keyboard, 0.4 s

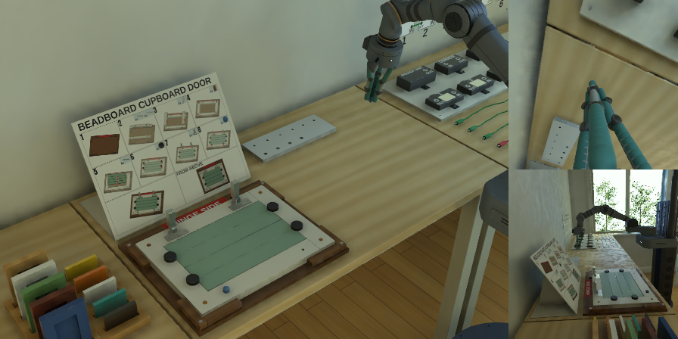R 367 1074 1909, -11 98 14, 97 8 23, 14. Base. Camera 1906, 0 58 82, 100 0 0

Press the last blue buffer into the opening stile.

> a33 r8 s91 q12 l1 x6
